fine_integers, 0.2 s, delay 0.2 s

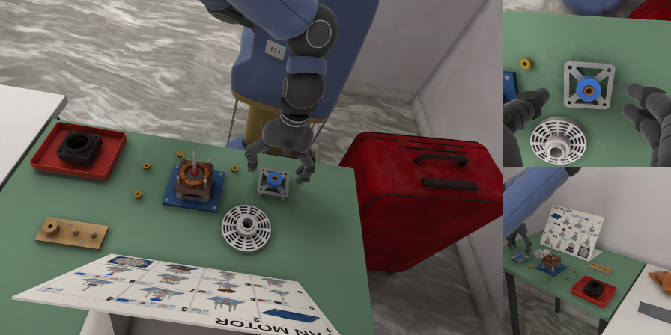R 530 67 78, 0 1 -100, -18 98 1, 100, tips 0 -62 177, 15 60 178, -15 60 178. Base. Camera 1002 61 688, -60 -7 -80, -29 95 13
52980,6710,7792,2881,-31246,-176,9953,0,-6175,17651,1517,6014,17793,-1517,6042,17809,0,0,0

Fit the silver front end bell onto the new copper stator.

52940,6861,6427,2891,-31237,-195,10051,0,-6197,17649,1517,6048,17785,-1517,6120,17800,0,-2,-4
